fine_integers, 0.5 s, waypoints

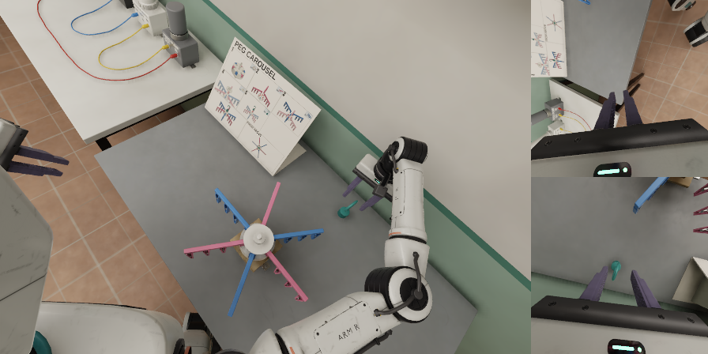R 473 -595 147, 0 1 -100, 65 76 1, 54. L 438 196 251, 38 -21 -90, -83 37 -43, 19. Base. Camera 134 -224 832, 49 -11 -86, 3 -99 14
47270,-59515,14656,-10919,-29372,-170,5387,43793,19610,25055,-15541,24192,-5678,1884,0,0,0

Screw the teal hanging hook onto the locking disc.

47967,-61693,13249,-10439,-29657,-70,5387,43798,19611,25044,-15544,24200,-5673,1884,1,-4,-4
